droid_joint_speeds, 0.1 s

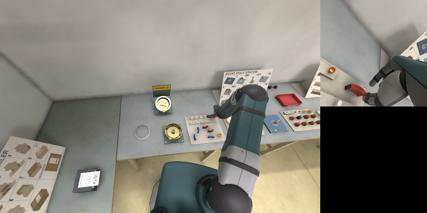R joints 11 69 92 -23 -19, 653 -112 861, 6 -21 -98, 100 6 4, 9, tips 15 30 124, 15 64 125, 6 44 74. Torso joints 817. Base. Head 14 55. Camera 10 191 1758, 56 14 -82, 24 -97 0

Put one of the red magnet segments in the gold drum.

[-0.10, 0.05, 0.12, -0.40, -0.77, 0.91, 0.000, 0.000, 0.000, 0.000, 0.000, 0.000, 0.000, 0.000, 0.000, 0.000, 0.000, 0.000, 0.00, 0.00, 0.00]
